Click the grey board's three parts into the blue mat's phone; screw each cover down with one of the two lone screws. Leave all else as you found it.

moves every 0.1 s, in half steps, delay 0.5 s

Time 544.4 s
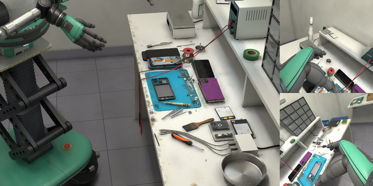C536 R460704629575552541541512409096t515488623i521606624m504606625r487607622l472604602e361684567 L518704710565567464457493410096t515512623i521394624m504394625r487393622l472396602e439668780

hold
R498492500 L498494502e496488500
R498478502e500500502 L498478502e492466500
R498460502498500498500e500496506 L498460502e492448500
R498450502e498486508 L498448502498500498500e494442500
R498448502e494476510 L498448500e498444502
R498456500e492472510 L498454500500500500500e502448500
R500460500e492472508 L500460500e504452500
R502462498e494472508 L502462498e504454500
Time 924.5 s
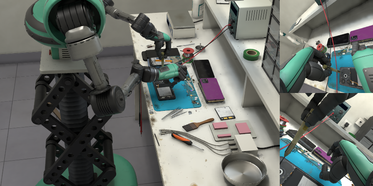C536 R541771649558579520575438526016t517525606i517568607m506544574r490541566l479539560e473726552 L523751667501600507423505437006t515464625i524444625m507442626r490458561l479460555e457715719

hold
hold
hold
L498500502
hold
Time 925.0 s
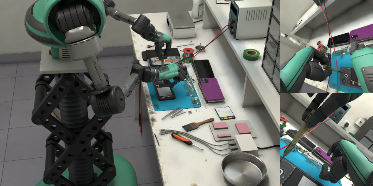C536 R541771649558579520575438526016t517525606i517568607m506544574r490541566l479539560e473726552 L523751667500600509423506437006t515464625i524444625m507442626r490458561l479460555e457716718

hold
hold
hold
L502498498
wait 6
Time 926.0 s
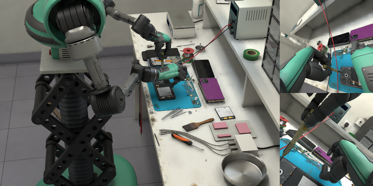C536 R541771649558579520575438526016t517525606i517568607m506544574r490541566l479539560e473726552 L523751667500600509423506437006t515464625i524444625m507442626r490458561l479460555e457716718

L498500502i500502500m499503498
hold
hold
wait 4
L500498500492500496500
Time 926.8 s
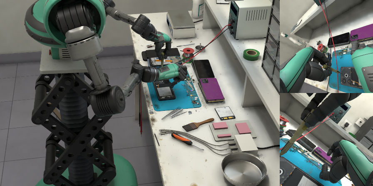C536 R541771649558579520575438526016t517525606i517568607m506544574r490541566l479539560e473726552 L523751667500600509423506437006t516464624i524444626m506443625r490458561l479460555e457715718

L500498502486500491500
L500498502488500493500
hold
L500500500500500498500
hold
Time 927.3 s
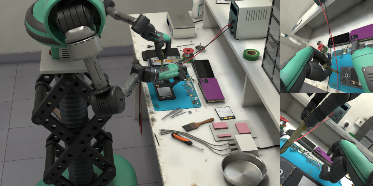C536 R541771649558579520575438526016t517525606i517568607m506544574r490541566l479539560e473726552 L523751667501600507423505437006t516464625i524444626m506443625r490458561l479460555e456715719

hold
L500498500
Lt499496499i499503499m501502500
hold
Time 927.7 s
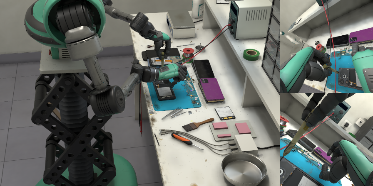C536 R541771649558579520575438526016t517525606i517568607m506544574r490541566l479539560e473726552 L523751667505600502423505437006t515464625i524444626m506443625r490458561l479460555e454715721

L500500498
Li499502499
hold
Lt500497499i499501499m499502499
Lr500501501l500500501
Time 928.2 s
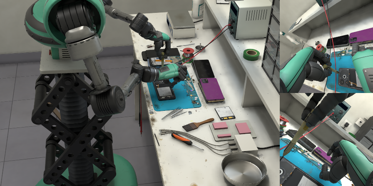C536 R541771649558579520575438526016t517525606i517568607m506544574r490541566l479539560e473726552 L523751667505600502423505437006t515464625i524444626m506442625r490458561l479460555e454715721

Lt501496499
Lt501495499m500502499
Li500502500
Lr500500499l500500499
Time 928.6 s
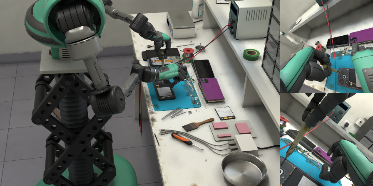C536 R541771649558579520575438526016t517525606i517568607m506544574r490541566l479539560e473726552 L523751667505600502423505437006t515465625i524444625m507442626r490458561l479460555e454715721

hold
Li499503499
hold
Lt500496499
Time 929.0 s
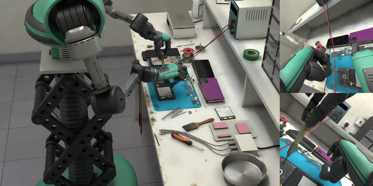C536 R541771649558579520575438526016t517525606i517568607m506544574r490541566l479539560e473726552 L523751667505600502423505437006t515464625i523444625m506442625r490459562l479460556e454715721

Li500502499
Lr500500501l501500501
Lt500497499
Lt500496498
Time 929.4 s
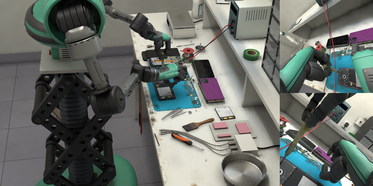C536 R541771649558579520575438526016t517525606i517568607m506544574r490541566l479539560e473726552 L523751667505600502423505437006t515464625i524444626m506442625r490459561l478460555e454715721

hold
L496500504r499500499l500500499
L494500508
L494498506
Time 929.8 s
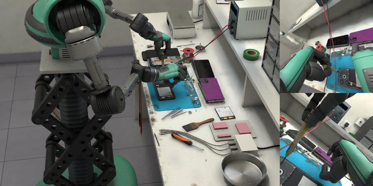C536 R541771649558579520575438526016t517525606i517568607m506544574r490541566l479539560e473726552 L523751667505600502423505437006t515464625i524444625m506442625r490459561l479460555e454715721

hold
hold
hold
hold
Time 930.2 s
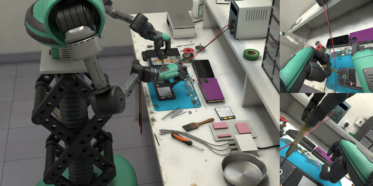C536 R541771649558579520575438526016t517525606i517568607m506544574r490541566l479539560e473726552 L523751668505600502423505437006t515464624i524444625m506442625r490459561l479460555e453714722

L500500500
hold
hold
L504500496506500500500
L508502492514500501500
L506500492
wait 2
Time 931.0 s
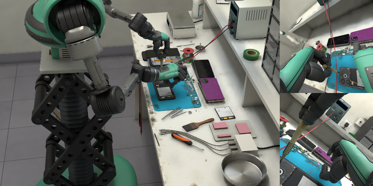C536 R541771649558579520575438526016t517525606i517568607m506544574r490541566l479539560e473726552 L522751668505600502423505437006t515464624i524444625m506442625r490459561l479460555e453714722

hold
hold
Lt501496499i499503499
L500500502
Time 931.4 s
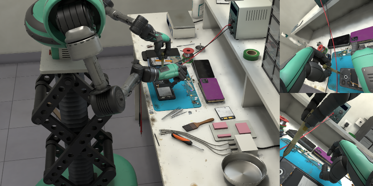C536 R541771649558579520575438526016t517525606i517568607m506544574r490541566l479539560e473726552 L523751667504600508423509437006t515464624i524444625m506442625r490459561l479460555e455716719

L500500502
hold
hold
L500500500
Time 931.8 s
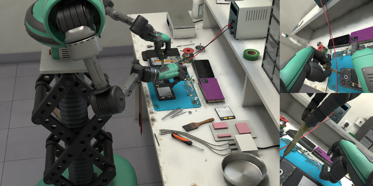C536 R541771649558579520575438526016t517525606i517568607m506544574r490541566l479539560e473726552 L523751667505600508423509437006t515464624i524444625m506442625r490459561l479460555e455716719

hold
L500502500
L500502500
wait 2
L500500500
hold
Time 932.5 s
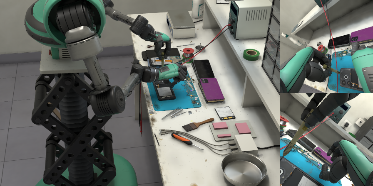C536 R541771649558579520575438526016t517525606i517568607m506544574r490541566l479539560e473726552 L523752667505600508423509437006t515465624i524444625m506442625r490459561l479460555e455715719

L500502500
hold
hold
L500496500
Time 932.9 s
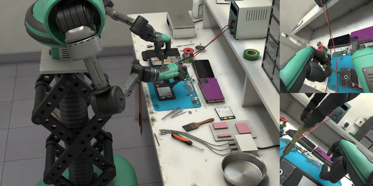C536 R541771649558579520575438526016t517525606i517568607m506544574r490541566l479539560e473726552 L523752667505600508423509437006t515465624i524444625m506442625r490459561l479460555e455716719

L500494500
hold
L500498498
hold
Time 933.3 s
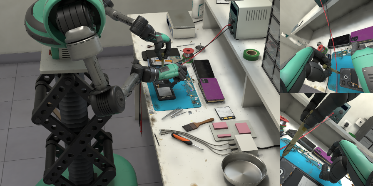C536 R541771649558579520575438526016t517525606i517568607m506544574r490541566l479539560e473726552 L523752667505600508423509437006t515465624i524444625m506442625r490459561l479460555e455716719

hold
hold
hold
L500500502
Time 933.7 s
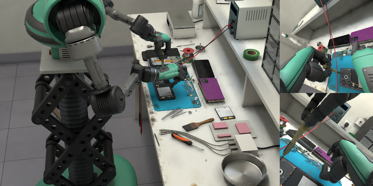C536 R541771649558579520575438526016t517525606i517568607m506544574r490541566l479539560e473726552 L523751667505600508423509437006t515465624i524444625m506442625r490459561l479460555e455716719

hold
hold
hold
hold
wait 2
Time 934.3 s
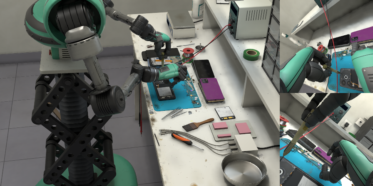C536 R541771649558579520575438526016t517525606i517568607m506544574r490541566l479539560e473726552 L523751667505600508423509437006t515465624i524444625m506442625r490459561l479460555e455716719

hold
hold
hold
L498498498
hold
L500500498
L500500498
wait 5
L500500502
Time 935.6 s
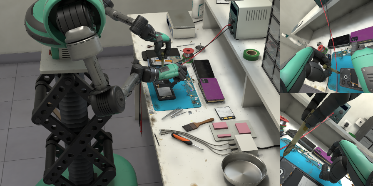C536 R541771649558579520575438526016t517525606i517568607m506544574r490541566l479539560e473726552 L523751667505600508423509437006t515465624i524444625m506442625r490459561l479460555e455716719

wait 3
L500500500
L500502500
L500504500
hold
L500502500
hold
hold
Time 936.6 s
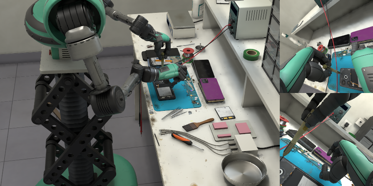C536 R541771649558579520575438526016t517525606i517568607m506544574r490541566l479539560e473726552 L523751667505600508423509437006t515465624i524444625m506442625r490459561l479460555e455716719

L498500500500522500500e495480528
L498500500502548500500
L500502502502572500500
L498500504500590500500
L496500502500598502500
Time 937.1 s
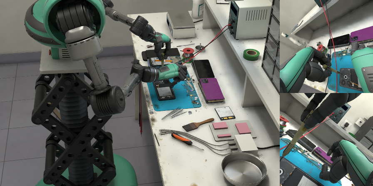C536 R541771649558579520575438526016t517525606i517568607m506544574r490541566l479539560e473726552 L523752667505600508423509437006t515465624i524444625m506442625r490459561l479460555e455716719

L498502502500600502500
L498502502498598502500
L498502504498594502500
L500500504498584500500e511434525
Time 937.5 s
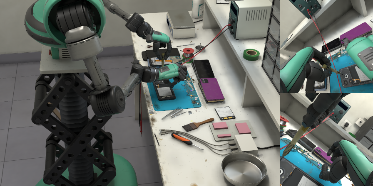C536 R541771649558579520575438526016t517525606i517568607m506544574r490541566l479539560e473726552 L523752667508599506402509481006t515465624i524444625m506442625r490459561l479460555e450704733

L502498504498572500500
L504498504498566500500
L504500502498566500500
L504500502500566500500
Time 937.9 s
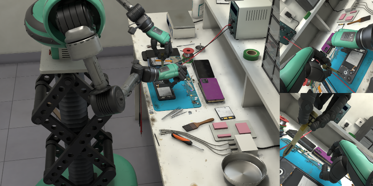C536 R541771649558579520575438526016t517525606i517568607m506544574r490541566l479539560e473726552 L522752667509600500414508550006t515465624i524445625m506442625r490459561l479460555e446686745

L502498500500566502500
L502498500500562502500
L502498498498556500500
L502498498498536500500
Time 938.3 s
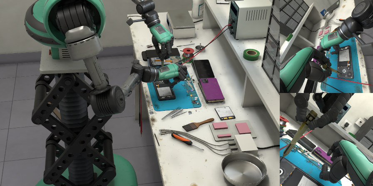C536 R541771649558579520575438526016t517525606i517568607m506544574r490541566l479539560e473726552 L523752668508600495449508586006t515465624i524445625m506442625r490459561l479460555e451679747

hold
hold
hold
L498498500t500494499m500503499
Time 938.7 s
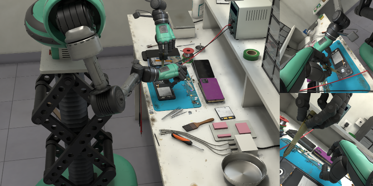C536 R541771649558579520575438526016t517525606i517568607m506544574r490541566l479539560e473726552 L523752668505600492492509599006t515465624i524445625m506442625r490459561l479460555e458682744

Lt500491498i499505499m500505498r500499498l500500498
L500498500t501490497i499505498r500499497
Lt501491497l500499498
Lt501493498i499504498m500504498r500499498l500499498
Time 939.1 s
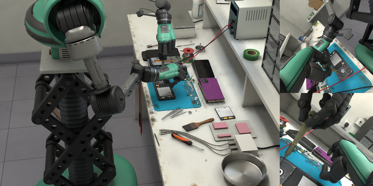C536 R541771649558579520575438526016t517525606i517568607m506544574r490541566l479539560e473726552 L523752668504600491498509600006t515465624i524445625m506442625r490459561l479460555e459682743

Lt500494498i499503499
hold
Ll501500500
hold
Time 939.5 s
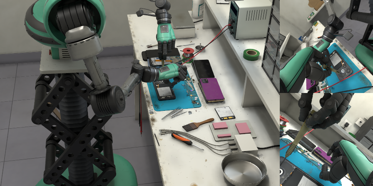C536 R541771649558579520575438526016t517525606i517568607m506544574r490541566l479539560e473726552 L523751668504600491498509600005t515464624i524445625m506443625r490458558l478460553e459682743

hold
L498500506t501492498i499504498
L496500510r500499499
L496500508t501491498l500500499
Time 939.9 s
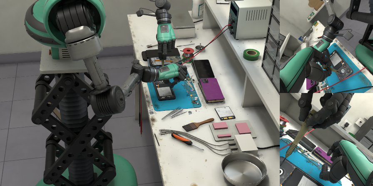C536 R541771649558579520575438526016t517525606i517568607m506544574r490541566l479539560e473726552 L523751668504600491498509600006t515464624i524445625m506443625r490458557l478459552e459682743

hold
hold
hold
hold
Lt501493498i499504499
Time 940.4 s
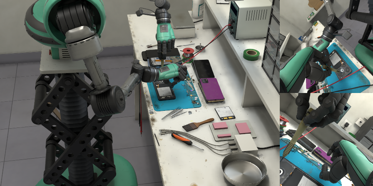C536 R541771649558579520575438526016t517525606i517568607m506544574r490541566l479539560e473726552 L522752669504600491498509600005t515464624i524445625m506443625r490457557l478459552e458682744

Ll500500501
Lt500494498
Lr500501501
Lt500495498i499503499m500503499l501500501
Lr500501501
L500500500t501494498r500500501
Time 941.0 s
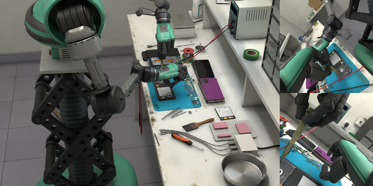C536 R541771649558579520575438526016t517525606i517568607m506544574r490541566l479539560e473726552 L522752669504600491498509600005t515464625i524444625m506443625r490457556l478459551e458682744

Lt501492498i499504499m500504498
Lt501491498r500500499
Lr500499499l500500499
Lr500499498
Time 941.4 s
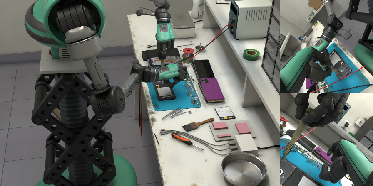C536 R541771649558579520575438526016t517525606i517568607m506544574r490541566l479539560e473726552 L522752669504600491498509600006t515464624i524445625m506443625r490458557l478459552e458682744

Lt501493498
Lt500495499i499503499m500503499r499500500
Lt500496499r500501502l500500501
Lm500502499l501501502
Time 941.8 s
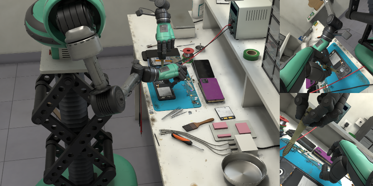C536 R541771649558579520575438526016t517525606i517568607m506544574r490541566l479539560e473726552 L522752669504600491498509600006t515464624i523445625m506443625r490458558l479459552e458682744

Li500502499r500501502l501501502
Lt501496499r500501502l501501502
Lr500501502l500500502
hold
Lr500500501
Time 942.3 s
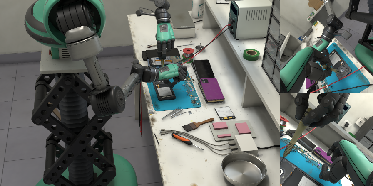C536 R541771649558579520575438526016t517525606i517568607m506544574r490541566l479539560e473726552 L522752669504600491498509600006t515465625i523444625m507442625r490458558l478459552e458682744

L500498500
L500496500502500500500t500495498
L502496494510500502500
L505500488518500505500
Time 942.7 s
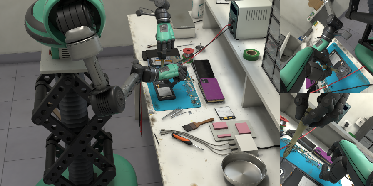C536 R541771649558579520575438526016t517525606i517568607m506544574r490541566l479539560e473726552 L522752669504600491498509600006t515465625i524444625m507442625r490459560l479460555e458682744

L505500488514500503500t500494499i499503499m500503499
Lt501492498i499504499m499504498r500499498l500500499
Lt501491497m499505498r500499497l500499498
Lt501492497
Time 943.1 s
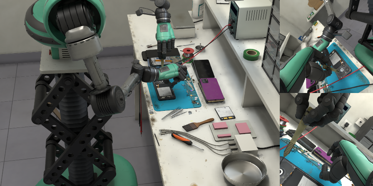C536 R541771649558579520575438526016t517525606i517568607m506544574r490541566l479539560e473726552 L523751669504600494498506600006t515464624i524444625m507442625r490459561l478460555e459682743

Lt500494498m500504498r500499498l501499498
L500500500m500503499
hold
Lt501493498
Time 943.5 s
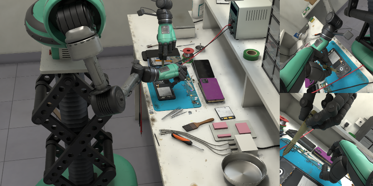C536 R541771649558579520575438526016t517525606i517568607m506544574r490541566l479539560e473726552 L523751668502600500498500600005t515464624i524444625m506442625r490458559l478459554e462682742

hold
Lt501494499
hold
Lr500501501
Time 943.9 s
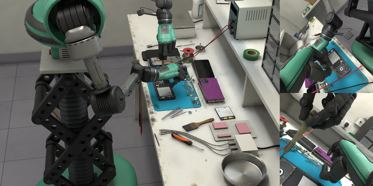C536 R541771649558579520575438526016t517525606i517568607m506544574r490541566l479539560e473726552 L523751668502600500498500600006t515464624i524444625m506442625r490457557l479458552e462682742

Lt500495499i499503499l500501501
Lt500496499m500502499
Lr500500502l500501502
Li500502499
